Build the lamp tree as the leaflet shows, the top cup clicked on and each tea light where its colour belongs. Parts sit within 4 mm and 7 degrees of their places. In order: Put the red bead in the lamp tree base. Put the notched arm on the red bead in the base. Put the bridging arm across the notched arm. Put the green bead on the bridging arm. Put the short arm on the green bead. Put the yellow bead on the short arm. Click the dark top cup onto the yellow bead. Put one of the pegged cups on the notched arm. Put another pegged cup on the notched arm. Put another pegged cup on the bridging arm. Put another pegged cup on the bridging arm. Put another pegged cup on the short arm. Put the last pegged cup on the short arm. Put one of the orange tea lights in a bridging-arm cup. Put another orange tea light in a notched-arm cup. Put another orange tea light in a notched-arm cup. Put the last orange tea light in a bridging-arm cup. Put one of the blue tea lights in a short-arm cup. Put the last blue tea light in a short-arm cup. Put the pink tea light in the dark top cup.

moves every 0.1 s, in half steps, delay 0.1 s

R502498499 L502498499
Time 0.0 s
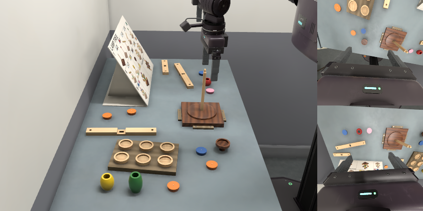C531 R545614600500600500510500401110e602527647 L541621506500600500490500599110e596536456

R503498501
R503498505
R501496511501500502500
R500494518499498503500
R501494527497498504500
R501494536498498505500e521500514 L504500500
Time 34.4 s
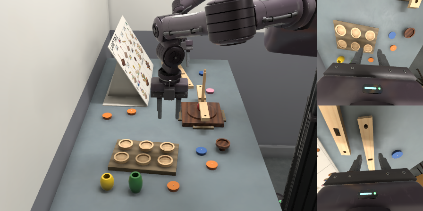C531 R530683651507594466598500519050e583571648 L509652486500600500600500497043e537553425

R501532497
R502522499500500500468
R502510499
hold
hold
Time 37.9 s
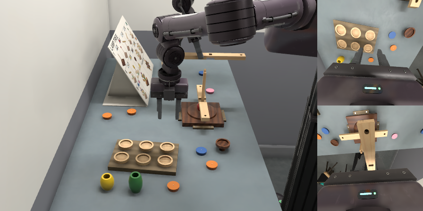C531 R541630560534594499502500600029e559531615 L509652486500600500600500497043e537553425

hold
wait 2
R497506490
R490514481
R487518475
R489518474
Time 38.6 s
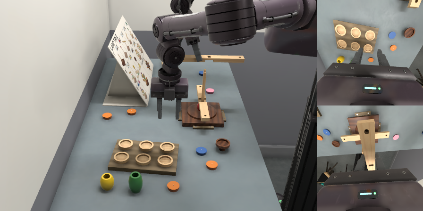C531 R539632557534594499502500600029e558533612 L509652486500600500600500497043e537553425

R489518474
R491516478
R494512489
R499510498
R503514501
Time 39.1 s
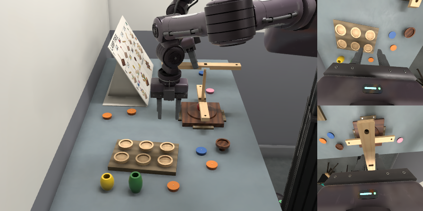C531 R535637552534594499502500600029e554536606 L509652486500600500600500497043e537553425

R504520503
R504522503
R503520501
R503516501
R503512501
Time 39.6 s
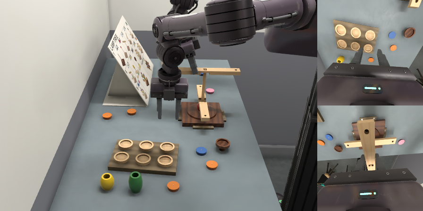C531 R536642552534594499502500600029e553540605 L509652486500600500600500497043e537553425

R503506501
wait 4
R504498503
R505500504
hold
hold
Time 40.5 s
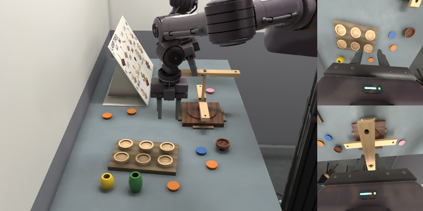C531 R536644552534594499502500600029e552541605 L509652486500600500600500497043e537553425

hold
R504518503
R504540503
R502562504
R502576504
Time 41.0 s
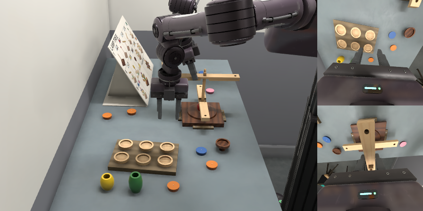C531 R536650552534594499503500600029e552544605 L509652486500600500600500497043e537553425

R504582503
R504580503
R502568504e491540478
R501554502
R503536501
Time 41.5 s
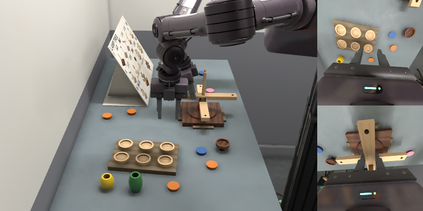C531 R536670552534594499503500600029e549557600 L509652486500600500600500497043e537553425

R504522503500500500514
R501510502
hold
hold
hold
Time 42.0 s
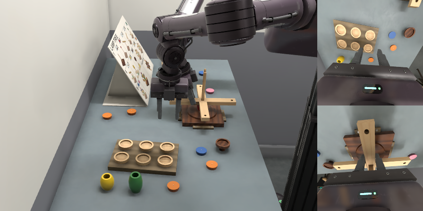C531 R536675552534594499503500600036e548561598 L509652486500600500600500497043e537553425

hold
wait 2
R504474503
R505448509499502503500 L502500499500500500519
R510430540499510507500 L493506486509498500500
R517426575500520509500 L482516471518498500500
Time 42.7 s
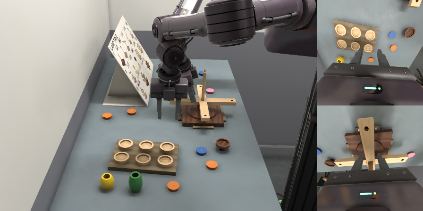C531 R536670553534594498503500600043e549557601 L508652486500600500600500497043e537553425

R521438600502526512500 L470528448531496499500
R523456612503530514500e566454612 L457538430543494500500
R525470620504534516500e580466609 L450544418548494502500
R524478623504534516500e594494611 L447544415548494502500
R523486626506534515500e602520605 L448540419545494504500
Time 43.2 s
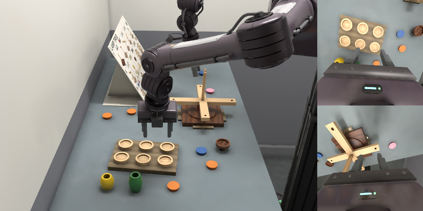C531 R541655579520598494528500596043e565544631 L498661471500595532600499501062e554560412

R522490628507534514500e609524592 L451534428541494505500e486518507
R523490626507532514500e607518570 L461528439536496504500e473524514
R524490614508530511500e604524556 L470522452528496501500e470528520
R521492595507526510500e586524539 L478514466519496501500e473522517
R518496577506520508500 L488510477513498502500
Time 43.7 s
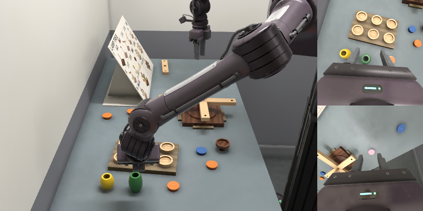C531 R547652612505600496556501583043e597549655 L486670452497577563600500505062e551566413

R511498555505514506500 L494504489507498501500
R508502537504508503500
R503502519503504501500
hold
R503498501
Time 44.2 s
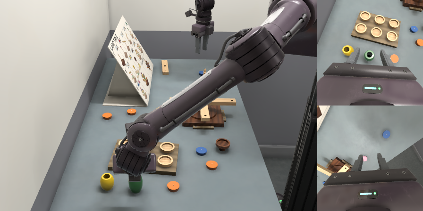C531 R549652626500600499566500575043e608552658 L484672449496573568600500507062e549568415

hold
hold
hold
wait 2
R500500500 L502496504
hold
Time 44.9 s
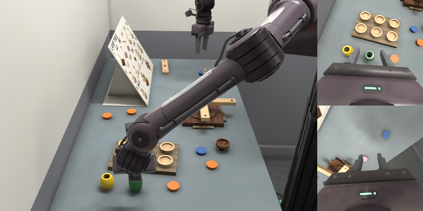C531 R549651626500600500566500575043e608552658 L484672449496573568600500507062e549568415

hold
hold
L504518500
L503540501
R503500501 L502550504
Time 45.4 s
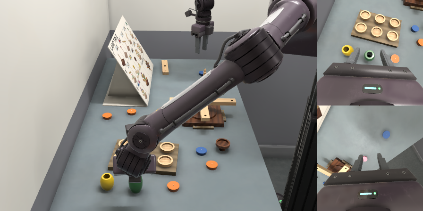C531 R549651626500600500566500575043e608552658 L484674449496573568600500507062e549569415

L501550502
L503542501
L503528501499500503468
L503512501
hold
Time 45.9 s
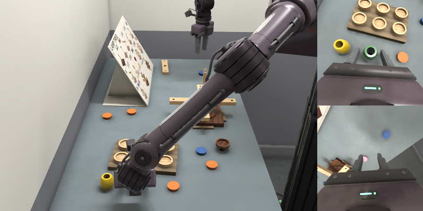C531 R549652626500600500566500575043e608552658 L484686449495573568600500506062e545576420

L503498501500500500500
hold
hold
L504494503
L506478508500504500500
L512458519500508500500
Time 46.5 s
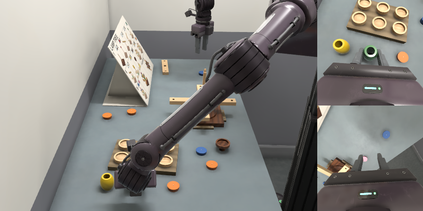C531 R549652626500600500566500575043e608552658 L484685449495573568600500506040e545576420

L530444548500520500500
L549438576500532500500
L558438594500540500500
L561440599500542500500
L561440599499542498500
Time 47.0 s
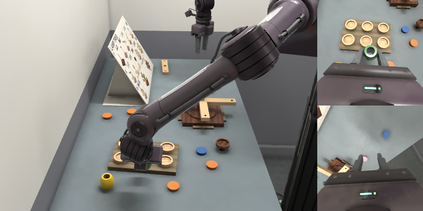C531 R549652626500600500566500575043e608552658 L493672464510573567599501485040e547567416

L563442598499544498500
L563444598502544499500
L561446599502542499500
L561446599500542500500
L563446598500544500500
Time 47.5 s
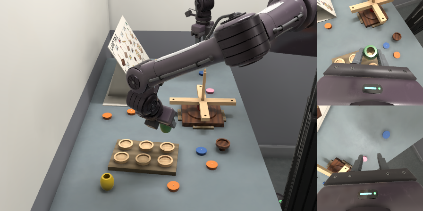C531 R549652626500600500566500575043e608552658 L509657491536573558585500447040e542561420

L562446596500542500500
L559446596500542500500e445476567
L559448596502542499500e442470578
L559450596501544497500e438474589
L559450596500542500500e447476602
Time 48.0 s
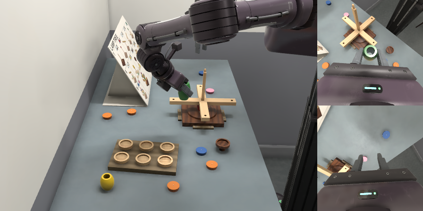C531 R549652626500600500566500575043e608552658 L526642517556573539557501418040e529555435

L558452594500542500500
L556456590502540499500
L553462583502538499500
L542472568500532500500
L535482554500526500500
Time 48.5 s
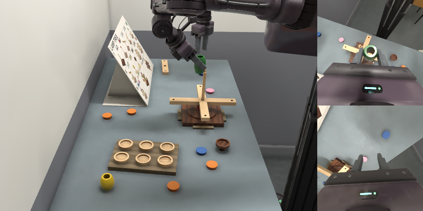C531 R549652626500600500566500575043e608552658 L541630543567573514520500402040e517549464

L523496535500516500500
L513508516503508501500
L506508503
hold
L501500497500500500500
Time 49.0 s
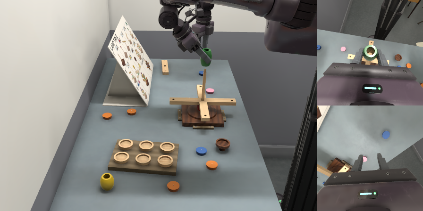C531 R549652626500600500566500575043e608551658 L547629552568573505506501400040e516548478

hold
hold
L503498496
hold
hold
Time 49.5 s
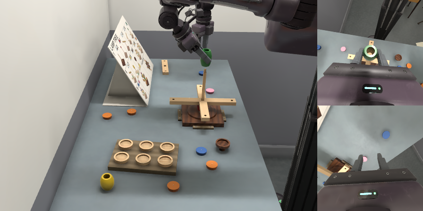C531 R549652626500600500566500575043e608552658 L547630552568573505506500400040e516548478

hold
hold
hold
hold
L504508498502500490500
L504516498502500483500
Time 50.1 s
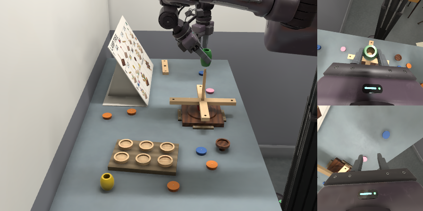C531 R549652626500600500566500575043e608552658 L547630552569573505506501400040e516548478

L501516497502500487500
L501512497
L504516498
L504522498
L503520496
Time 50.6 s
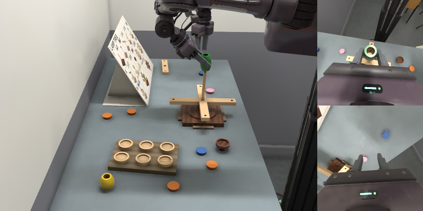C531 R549652626500600500566500575043e608552658 L547635552574567505506501400040e516552480

L501514497
hold
L501510497
hold
hold
L501496497
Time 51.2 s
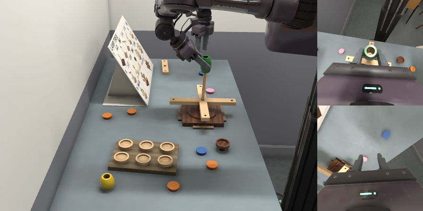C531 R550652626500600500566500575043e608551658 L547636552575566505506501400040e516553481

L501482497
L501468497501500506500
L503466496498500510500
L504476495497500511500
L503486496498500510500
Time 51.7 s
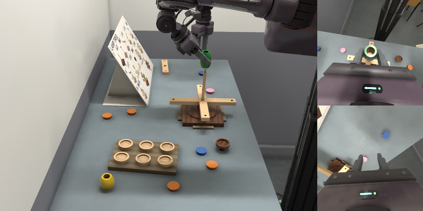C531 R549652626500600500566500575043e608552658 L547630552571571505507501400040e516550479

hold
hold
hold
hold
hold
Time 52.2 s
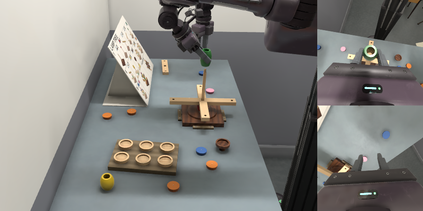C531 R549652626500600500566500575043e608551658 L547630552568573505507500400040e516548478

hold
L502500495
hold
L502500495
hold
L503498496
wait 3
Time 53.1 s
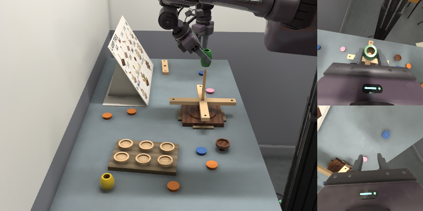C531 R549652626500600500566500575043e608552658 L547630551568573505507500400040e516548478

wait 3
L504508498502500490500
L504516500504500482500
L502514499502500487500
L501510497
L503516496
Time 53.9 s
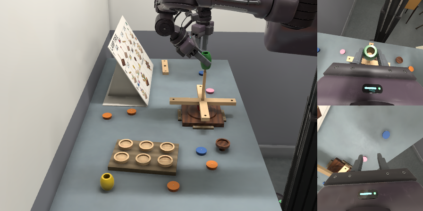C531 R549652626500600500566500575043e608552658 L547632552574567506507501400040e516552479

L503524496
L503520496
L501510497
hold
L503502496
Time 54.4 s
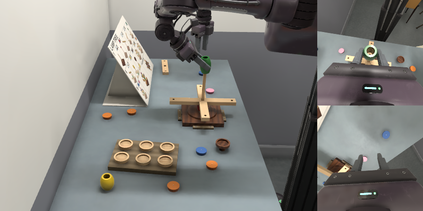C531 R549652626500600500566500575043e608551658 L547637552574567505506501400040e516554480

hold
L504498498
hold
hold
L502500499
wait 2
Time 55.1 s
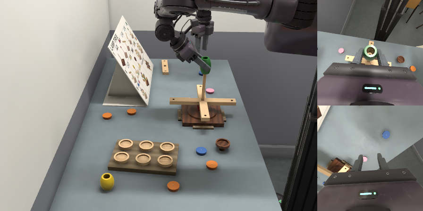C531 R549652626500600500566500575043e608552658 L547637552574567505506501400040e516554480

L501498497
L501500497
L503500496
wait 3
L504522498e500504513
L504548498
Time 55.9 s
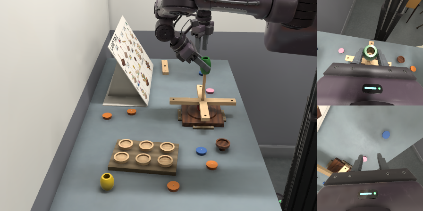C531 R549652626500600500566500575043e608552658 L547638552574567506507501400040e516554480

L501570497
L501582497
L503590496
L501590497
L501566497
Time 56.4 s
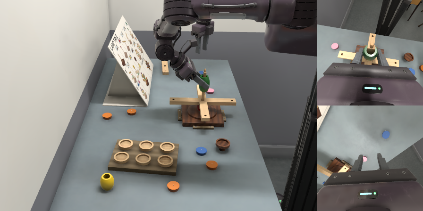C531 R550652626500600500566500575043e608552658 L547658552574567505506500400040e516563487

L501542497502500499515
L503520496
hold
hold
L501498497
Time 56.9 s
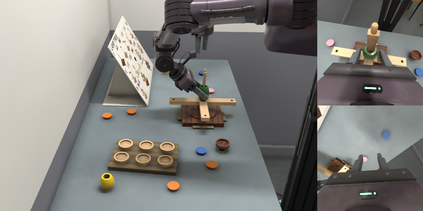C531 R549652626500600500566500575043e608552658 L547666552575566506506501400055e517570490

hold
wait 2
L485486497
R499500498501502502507 L464470492499500503500
R484512508505510504500 L438456476499500507500
R465526523509520509500e478520498 L422448455498498514500
